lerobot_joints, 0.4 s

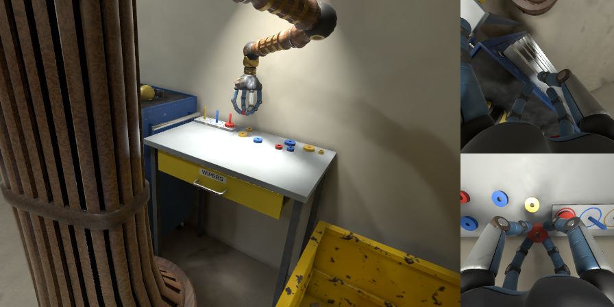R joints 48 79 -108 95 77 -74 20, 688 -267 979, 0 -1 -100, 87 50 -1, 38, tips 0 -28 178, 30 1 178, 1 30 178, -27 1 178. L joints 86 78 -115 141 63 -85 51, 398 338 1033, 0 0 -100, -99 14 0, 20, tips 0 14 179, 140 0 161, 0 -26 179, -45 0 179. Torso joints 510. Base. Camera -623 -560 1342, 88 24 -41, 30 -95 8
{"right_j1.pos": 48.4, "right_j2.pos": 79.1, "right_j3.pos": -107.8, "right_j4.pos": 94.7, "right_j5.pos": 76.9, "right_j6.pos": -73.7, "right_j7.pos": 20.0, "right_grip.pos": 19, "right_thumb_x.pos": 0.0, "right_thumb_y.pos": -27.6, "right_thumb_z.pos": 177.6, "right_index_x.pos": 29.6, "right_index_y.pos": 0.9, "right_index_z.pos": 178.0, "right_middle_x.pos": 0.6, "right_middle_y.pos": 29.6, "right_middle_z.pos": 178.3, "right_ring_x.pos": -27.4, "right_ring_y.pos": 0.8, "right_ring_z.pos": 178.2, "left_j1.pos": 85.6, "left_j2.pos": 77.6, "left_j3.pos": -114.7, "left_j4.pos": 140.6, "left_j5.pos": 62.8, "left_j6.pos": -84.6, "left_j7.pos": 51.1, "left_grip.pos": 10, "left_thumb_x.pos": 0.0, "left_thumb_y.pos": 14.3, "left_thumb_z.pos": 178.7, "left_index_x.pos": 139.8, "left_index_y.pos": -0.1, "left_index_z.pos": 160.9, "left_middle_x.pos": 0.0, "left_middle_y.pos": -25.6, "left_middle_z.pos": 179.3, "left_ring_x.pos": -44.6, "left_ring_y.pos": 0.1, "left_ring_z.pos": 178.9, "t1.pos": 509.8, "forward.pos": 0.0, "left.pos": 0.0, "turn_left.pos": 0.0}

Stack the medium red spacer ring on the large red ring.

{"right_j1.pos": 40.5, "right_j2.pos": 78.0, "right_j3.pos": -106.5, "right_j4.pos": 90.4, "right_j5.pos": 77.1, "right_j6.pos": -74.0, "right_j7.pos": 23.4, "right_grip.pos": 12, "right_thumb_x.pos": 0.0, "right_thumb_y.pos": -19.5, "right_thumb_z.pos": 173.6, "right_index_x.pos": 15.7, "right_index_y.pos": 0.2, "right_index_z.pos": 171.9, "right_middle_x.pos": -0.5, "right_middle_y.pos": 16.9, "right_middle_z.pos": 172.7, "right_ring_x.pos": -12.5, "right_ring_y.pos": 2.0, "right_ring_z.pos": 171.2, "left_j1.pos": 85.6, "left_j2.pos": 77.6, "left_j3.pos": -114.8, "left_j4.pos": 140.6, "left_j5.pos": 62.7, "left_j6.pos": -84.5, "left_j7.pos": 51.1, "left_grip.pos": 10, "left_thumb_x.pos": 0.0, "left_thumb_y.pos": 13.8, "left_thumb_z.pos": 178.7, "left_index_x.pos": 139.9, "left_index_y.pos": -0.1, "left_index_z.pos": 160.9, "left_middle_x.pos": -0.1, "left_middle_y.pos": -25.3, "left_middle_z.pos": 179.2, "left_ring_x.pos": -45.0, "left_ring_y.pos": 0.1, "left_ring_z.pos": 179.5, "t1.pos": 510.5, "forward.pos": 0.0, "left.pos": 0.0, "turn_left.pos": 0.0}
